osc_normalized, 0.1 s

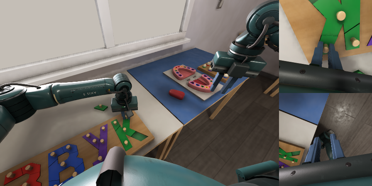R 341 -346 237, 0 0 -100, -53 -85 0, 24. L 425 -9 35, 0 0 -100, 7 100 0, 13. Base. Camera 110 -16 488, 71 -14 -69, -19 -98 0

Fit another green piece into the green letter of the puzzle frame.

[0.000, 0.000, 0.000, 0.000, 0.000, 0.000, 0.57, 0.000, 0.000, -0.006, 0.000, 0.000, 0.000, 1.00, 0.000, 0.000, 0.000]
